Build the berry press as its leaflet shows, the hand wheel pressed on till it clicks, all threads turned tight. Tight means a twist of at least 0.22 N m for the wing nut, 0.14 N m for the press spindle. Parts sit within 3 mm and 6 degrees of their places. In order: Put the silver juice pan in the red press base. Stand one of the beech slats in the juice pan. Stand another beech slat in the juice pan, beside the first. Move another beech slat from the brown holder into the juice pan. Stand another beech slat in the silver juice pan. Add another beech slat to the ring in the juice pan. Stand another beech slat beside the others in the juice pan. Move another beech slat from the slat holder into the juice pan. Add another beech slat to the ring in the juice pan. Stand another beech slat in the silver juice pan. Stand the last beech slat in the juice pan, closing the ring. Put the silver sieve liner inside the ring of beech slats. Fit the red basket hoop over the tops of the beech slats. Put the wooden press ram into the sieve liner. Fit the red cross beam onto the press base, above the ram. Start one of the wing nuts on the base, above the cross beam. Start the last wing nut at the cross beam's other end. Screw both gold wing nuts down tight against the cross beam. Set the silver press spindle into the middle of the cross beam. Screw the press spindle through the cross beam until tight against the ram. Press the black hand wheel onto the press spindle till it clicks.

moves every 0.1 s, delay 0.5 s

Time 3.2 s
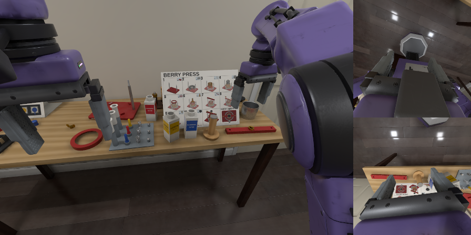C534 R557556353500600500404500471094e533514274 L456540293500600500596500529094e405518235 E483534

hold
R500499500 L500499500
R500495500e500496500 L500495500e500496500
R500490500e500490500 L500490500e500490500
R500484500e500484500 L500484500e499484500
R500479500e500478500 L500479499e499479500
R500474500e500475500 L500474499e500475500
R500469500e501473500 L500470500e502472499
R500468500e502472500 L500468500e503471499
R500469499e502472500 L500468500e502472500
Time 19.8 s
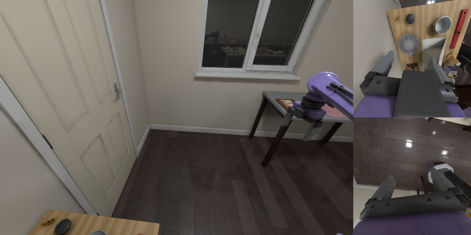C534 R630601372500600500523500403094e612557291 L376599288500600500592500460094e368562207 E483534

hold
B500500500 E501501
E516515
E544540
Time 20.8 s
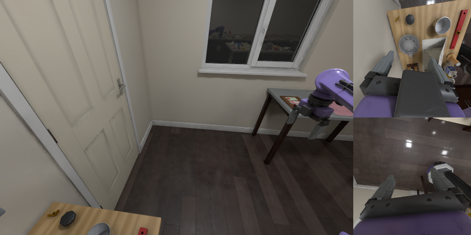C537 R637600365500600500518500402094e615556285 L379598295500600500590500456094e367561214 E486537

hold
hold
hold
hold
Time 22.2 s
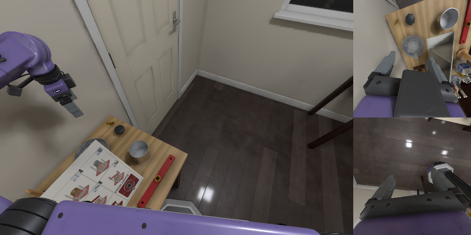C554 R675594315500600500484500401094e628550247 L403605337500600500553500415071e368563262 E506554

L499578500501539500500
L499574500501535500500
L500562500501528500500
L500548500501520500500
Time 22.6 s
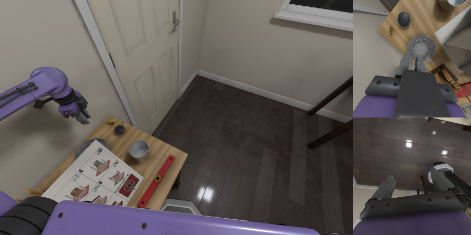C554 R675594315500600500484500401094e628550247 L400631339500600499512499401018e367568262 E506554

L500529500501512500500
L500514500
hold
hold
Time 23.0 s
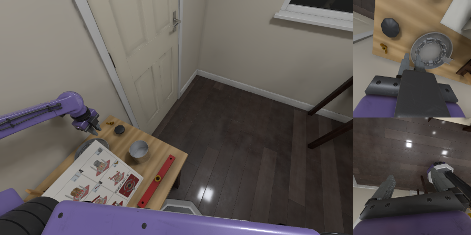C554 R675594315500600500484500401094e628550246 L400656339500600499468499405018e370567269 E506554

hold
hold
L501510499
L501519498500499499500
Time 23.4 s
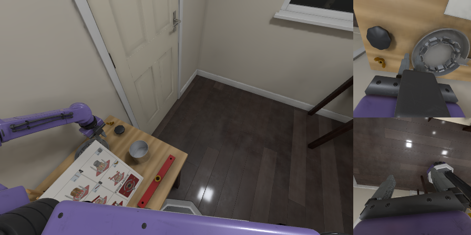C554 R675594315500600500484500401094e628550246 L400669339500600500451500413018e372567275 E506554

L501526498e505507511
L501523499
L501516500
L500508500500500500482
L500503500
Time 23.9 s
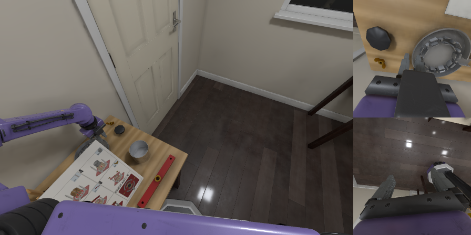C554 R675594315500600500484500401094e628550247 L400670339500600500451500413018e372567275 E506554

hold
hold
L500498500
L500483500
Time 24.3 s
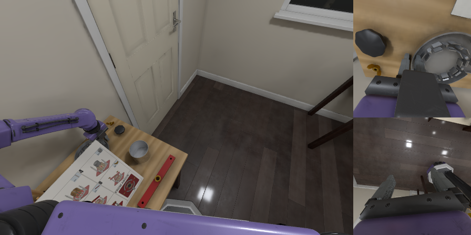C554 R675594315500600500484500401094e628550246 L400678338500600500452500413018e374569279 E506554

L500464500
L500441499500498500500
L500427498499496501500
L500417497499494501500
L499415497499493501500
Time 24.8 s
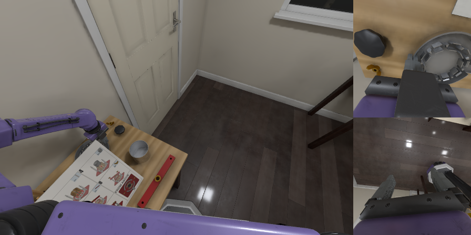C554 R675595315500600500484500401094e628550246 L400678338500600500451500413002e375569280 E506554

L498414495500492500500
L497415492500492500500
L495417486499492500500
L493419479499492501500
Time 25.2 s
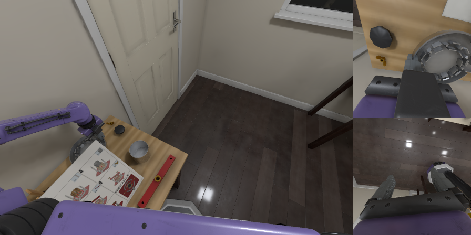C554 R675594315500600500484500401094e628550246 L400663338501600500453501412002e370567270 E506554

L491424470499493501500
L488429465499494501500
L488441466499495501500
L489455473499496501500
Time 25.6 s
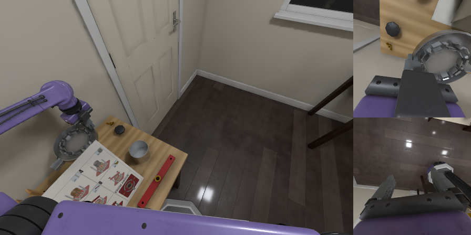C554 R675594315500600500484500401094e628550246 L400635337501600501461501408002e367571259 E506554

L494473483
hold
hold
L500498500
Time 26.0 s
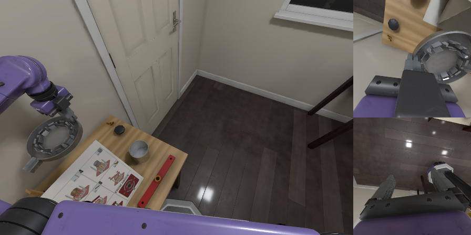C554 R675594315500600500484500401094e628550246 L397610328501600501470501405002e366578253 E506554

hold
hold
B500500503
B498500510
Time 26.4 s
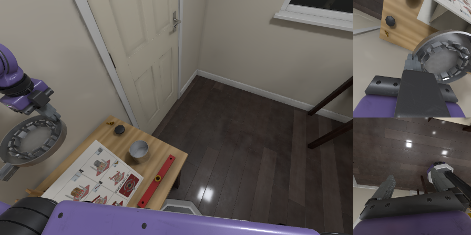C554 R675594315500600500484500401094e628550247 L394598321500600501473501404002e366579251 E506554

B496500522
R499499500 L499499499 B494500535
R498499500 L498499498499500500500 B492500547
R498499501 L498499498 B490499557
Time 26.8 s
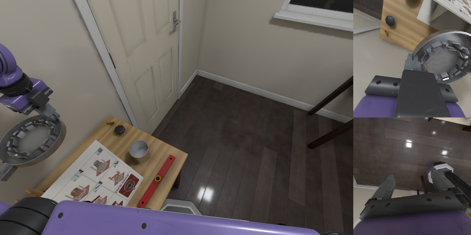C554 R675594315500600500484500401094e628550246 L394598321500600501473501404002e366579251 E506554

B488499565
L499499498 B487499571
R500500500 B486499576
B486499581
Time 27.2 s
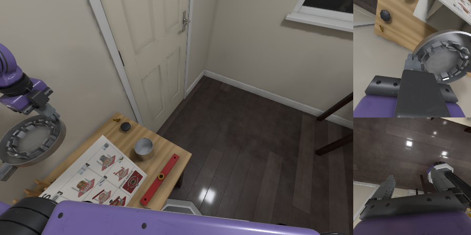C554 R675595315499600500484500401094e628550244 L394598321500600501473500404002e366579253 E506554

B486499583
B486499583
R500500500 B486499581
B486499577
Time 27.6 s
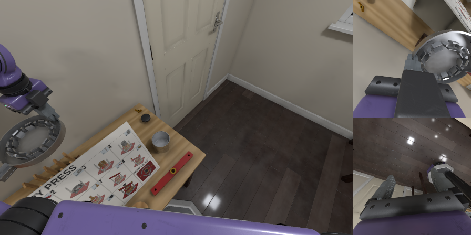C554 R675594315500600500484500401094e628550244 L394598321500600500473500404002e367579255 E506554

B487499572
B489499564
R501500499 B491499556
L501499501 B493499545
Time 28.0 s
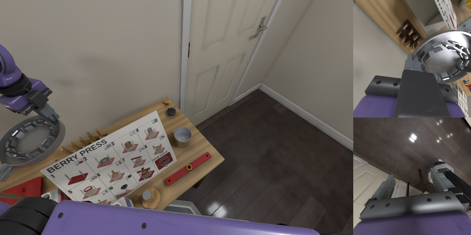C554 R675594316500600500484500401094e629550244 L394598321500600500473500404002e367579255 E506554

R502501499 B494499535
L502499501 B496499522
R502501498 B498500511
R502500498 L502499501
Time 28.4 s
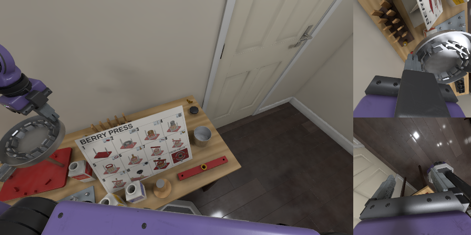C554 R675594316500600500484500401094e628550245 L394598321500600501473501404002e367580254 E506554

R502501499
L501499501
hold
hold
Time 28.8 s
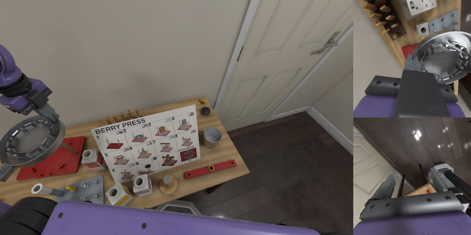C554 R675594315500600500484500401094e628550247 L394598321500600501473501404002e366579251 E506554

hold
hold
hold
L486504504499499500500
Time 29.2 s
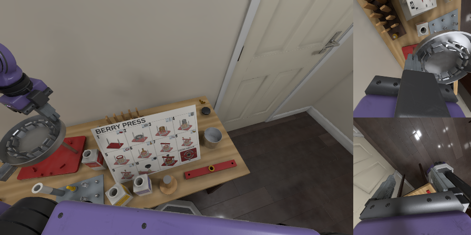C554 R675595315500600500484500401094e628550246 L394598321500600500473500404002e365579250 E506554

L469509509499497500500
L450516515499495500500e500506496
L437521519499493501500e500503497
L430524522499491501500e500499500
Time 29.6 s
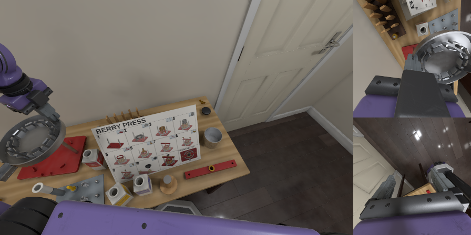C554 R675594315500600500484500401094e628550246 L394598321500600500473500404002e366579251 E506554

L427524522499490501500e500494505
L427523523499490501500e501490510
L428525522499490501500e501484514
L435534520500490502500e501482516
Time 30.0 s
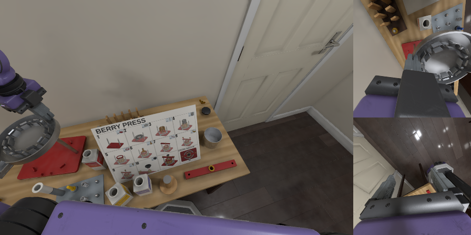C554 R675594315500600500484500401094e628550247 L384601324501600500476500403002e366581250 E506554

L443546516500489502500e501480515
L457559512500489502500
L470568508499490501500
L481574505499490501500
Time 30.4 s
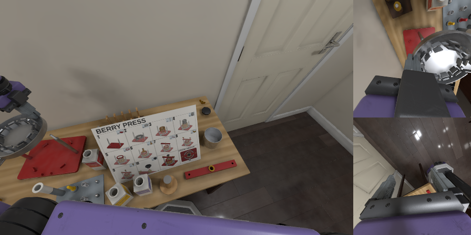C554 R675595315500600500484500401094e628550246 L361610332501600500486500401002e366580251 E506554

L487576503499491501500
L492576501499491501500
L495573500499492501500
L497562500499494501500
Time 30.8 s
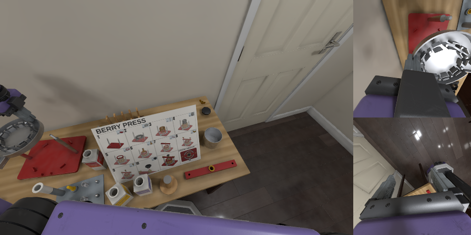C554 R675594315500600500484500401094e628550246 L343626337501600500498500400002e366574256 E506554

L499548500499495501500
L501529500
hold
hold
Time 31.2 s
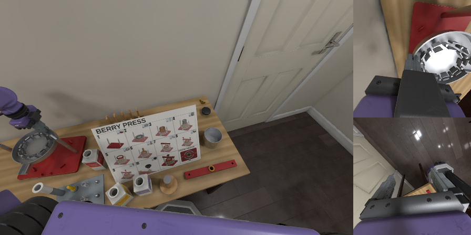C554 R675594315500600500484500401094e628550246 L339652339501600500509500400002e368569264 E506554

hold
hold
hold
hold
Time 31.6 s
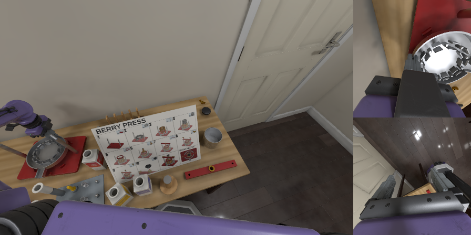C554 R675594315500600500484500401094e628550246 L338668339500600500514500401002e372570274 E506554

hold
L501498498
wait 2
L500498499
hold
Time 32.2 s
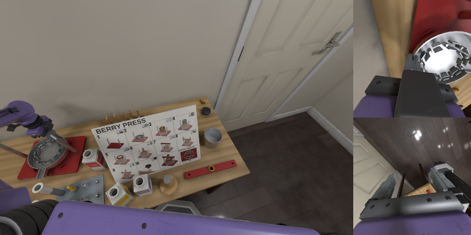C554 R675595315500600500484500401094e628550246 L338668339500600500514500401002e372570275 E506554

hold
L501499499499500499500
L502501497498501499500
L503503496497501499500
L502505496497501499500
L502505497
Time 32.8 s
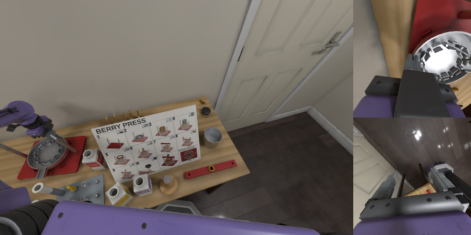C554 R675595315500600500484500401094e628550246 L338668339500600500514500401002e372570275 E506554

L501506499
L500506499
L500506499
L500506499
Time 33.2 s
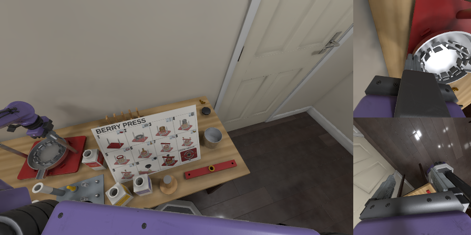C554 R675594315500600500484500401094e628550246 L339669338501600498514498401002e372570275 E506554

L501506499
L501505499
L501503500
hold
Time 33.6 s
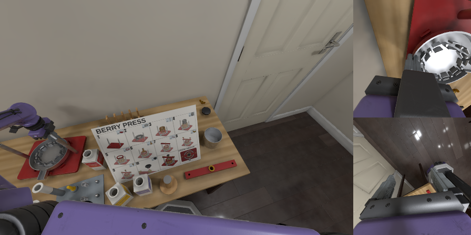C554 R675595315500600500484500401094e628550246 L339671338501600498513498401002e373571277 E506554

hold
hold
L500500499500500500512
hold
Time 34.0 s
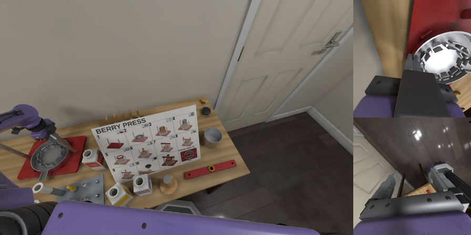C554 R675595315500600500484500401094e628550246 L339674337501600498513498401002e374572278 E506554

hold
hold
L500498500
L500484500
L502467500e490488479
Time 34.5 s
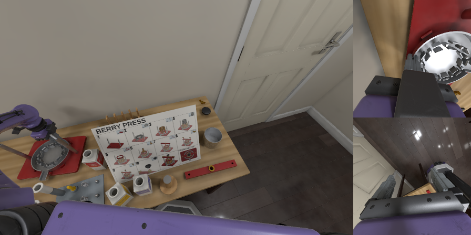C554 R675595315500600500484500401094e628550246 L339674338501600498513498401010e374573279 E506554

L509448500e485486464
L521439501500502500500
L540445503500511500500
L557458505500523500500
L570474507500536500500
